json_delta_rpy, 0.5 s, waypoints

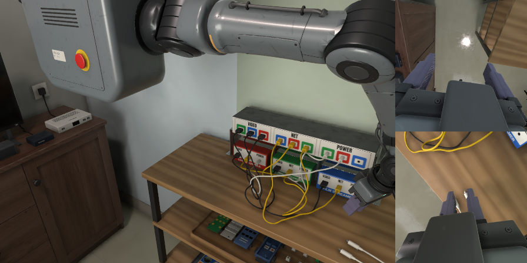R 266 -590 131, 19 35 -92, 88 -48 0, 24. L 360 370 359, 0 0 -100, 0 -100 0, 94. Base. Camera -471 -667 704, 69 55 -46, 60 -80 -5

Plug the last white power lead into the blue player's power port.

{"right": {"position": {"x": -46.4, "y": -21.9, "z": -74.1}, "rotation": {"roll": 0.2, "pitch": -0.1, "yaw": 17.9}}, "left": {"position": {"x": -0.1, "y": 0.0, "z": 0.0}}}
